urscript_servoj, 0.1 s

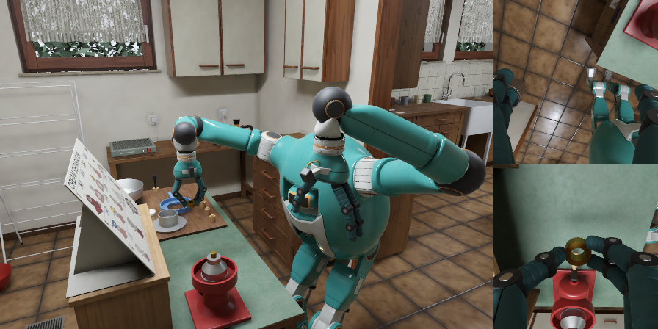R joints 119 70 -72 105 107 -97 -107, 484 -183 221, 0 0 -100, -98 19 0, 20, tips 0 -18 145, 12 18 146, -12 19 146. L joints 132 91 -72 97 -64 115 -43, 441 337 357, 0 -1 -100, 9 -100 1, 126, tips 0 75 145, 12 -74 147, -12 -74 147. Torso joints 401. Base. Camera 941 727 685, -58 -75 -32, -79 61 -1
servoj([2.0703, 1.2273, -1.2589, 1.8279, 1.8658, -1.6845, -1.8627]) # right
rq_move(215) # right
set_thumb([0.000, -0.018, 0.145]) # right
set_index([0.012, 0.018, 0.146]) # right
set_middle([-0.012, 0.019, 0.146]) # right
servoj([2.3017, 1.5831, -1.2540, 1.6889, -1.1215, 2.0029, -0.7533]) # left
rq_move(0) # left
set_thumb([0.000, 0.075, 0.145]) # left
set_index([0.012, -0.074, 0.147]) # left
set_middle([-0.012, -0.074, 0.147]) # left
set_torso([0.401])
set_base([0.000, 0.000, 0.0000])

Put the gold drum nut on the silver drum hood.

servoj([2.1001, 1.0334, -1.2476, 1.6817, 1.8345, -1.7077, -2.1059]) # right
rq_move(245) # right
set_thumb([0.000, -0.004, 0.140]) # right
set_index([0.012, 0.006, 0.143]) # right
set_middle([-0.012, 0.007, 0.142]) # right
servoj([2.3020, 1.5834, -1.2537, 1.6878, -1.1208, 2.0029, -0.7540]) # left
